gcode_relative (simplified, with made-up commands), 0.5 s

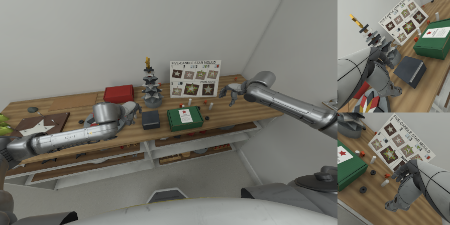R 610 -428 196, 0 0 -100, 97 23 0, 69, tips 12 8 134, 25 94 136, 6 94 136, -11 94 132. L 552 130 176, 13 -6 -99, -89 43 -14, 39, tips 12 -13 134, 16 -89 136, 7 -47 81, -11 -43 71. Base. Head -6 50. Camera 132 -10 698, 64 -7 -77, -11 -99 0

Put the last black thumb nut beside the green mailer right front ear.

M2
